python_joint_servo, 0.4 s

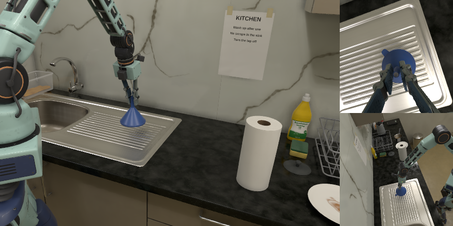R joints -34 35 6 104 -5 26 2, 465 354 165, 19 17 -97, 66 -75 0, 17. Torso joints 424. Camera 147 -717 594, 39 83 -40, 91 -41 4
arm.servo_j([-0.601, 0.604, 0.096, 1.820, -0.096, 0.459, 0.027])
arm.gripper.move(0.017)
torso.move(0.424)

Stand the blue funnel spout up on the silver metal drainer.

arm.servo_j([-0.760, 0.680, 0.104, 1.749, -0.136, 0.458, 0.083])
arm.gripper.move(0.009)
